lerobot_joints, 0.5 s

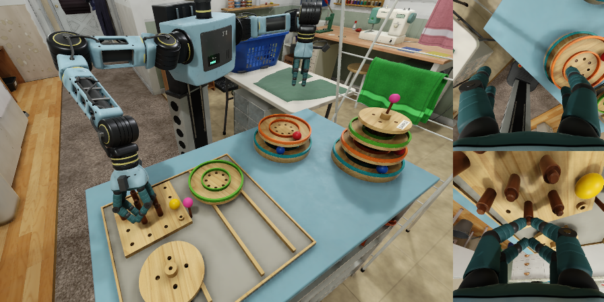R joints 62 115 -85 108 77 -49 -43, 333 -625 80, 29 -28 -92, 70 71 1, 3, tips 19 -9 130, 19 10 130, -19 5 128, -19 -6 128. L joints 95 43 -79 110 -82 102 3, 425 135 223, 0 0 -100, 41 -91 0, 112, tips 19 66 131, 19 -66 131, -19 -66 131, -19 66 131. Torso joints 667. Base. Camera 728 -740 555, -48 61 -63, 80 60 -3
{"right_j1.pos": 62.2, "right_j2.pos": 114.7, "right_j3.pos": -85.1, "right_j4.pos": 107.5, "right_j5.pos": 76.5, "right_j6.pos": -49.0, "right_j7.pos": -42.9, "right_grip.pos": 3, "right_thumb_x.pos": 18.8, "right_thumb_y.pos": -9.5, "right_thumb_z.pos": 129.8, "right_index_x.pos": 18.6, "right_index_y.pos": 10.2, "right_index_z.pos": 130.2, "right_middle_x.pos": -18.6, "right_middle_y.pos": 5.5, "right_middle_z.pos": 128.4, "right_ring_x.pos": -18.6, "right_ring_y.pos": -5.6, "right_ring_z.pos": 128.4, "left_j1.pos": 94.6, "left_j2.pos": 42.9, "left_j3.pos": -79.2, "left_j4.pos": 110.3, "left_j5.pos": -82.0, "left_j6.pos": 101.8, "left_j7.pos": 2.5, "left_grip.pos": 100, "left_thumb_x.pos": 18.6, "left_thumb_y.pos": 66.1, "left_thumb_z.pos": 131.0, "left_index_x.pos": 18.6, "left_index_y.pos": -66.1, "left_index_z.pos": 131.0, "left_middle_x.pos": -18.6, "left_middle_y.pos": -66.1, "left_middle_z.pos": 131.0, "left_ring_x.pos": -18.6, "left_ring_y.pos": 66.1, "left_ring_z.pos": 131.0, "t1.pos": 667.1, "forward.pos": 0.0, "left.pos": 0.0, "turn_left.pos": 0.0}

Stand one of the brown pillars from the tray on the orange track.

{"right_j1.pos": 64.6, "right_j2.pos": 119.1, "right_j3.pos": -73.9, "right_j4.pos": 112.4, "right_j5.pos": 83.6, "right_j6.pos": -60.3, "right_j7.pos": -49.9, "right_grip.pos": 0, "right_thumb_x.pos": 18.8, "right_thumb_y.pos": -3.3, "right_thumb_z.pos": 128.1, "right_index_x.pos": 18.6, "right_index_y.pos": 0.8, "right_index_z.pos": 126.2, "right_middle_x.pos": -18.6, "right_middle_y.pos": 1.4, "right_middle_z.pos": 126.7, "right_ring_x.pos": -18.6, "right_ring_y.pos": -1.5, "right_ring_z.pos": 126.6, "left_j1.pos": 94.6, "left_j2.pos": 43.0, "left_j3.pos": -79.2, "left_j4.pos": 110.3, "left_j5.pos": -82.0, "left_j6.pos": 101.8, "left_j7.pos": 2.5, "left_grip.pos": 100, "left_thumb_x.pos": 18.6, "left_thumb_y.pos": 66.1, "left_thumb_z.pos": 131.0, "left_index_x.pos": 18.6, "left_index_y.pos": -66.1, "left_index_z.pos": 131.0, "left_middle_x.pos": -18.6, "left_middle_y.pos": -66.1, "left_middle_z.pos": 131.0, "left_ring_x.pos": -18.6, "left_ring_y.pos": 66.1, "left_ring_z.pos": 131.0, "t1.pos": 667.2, "forward.pos": 0.0, "left.pos": 0.0, "turn_left.pos": 0.0}
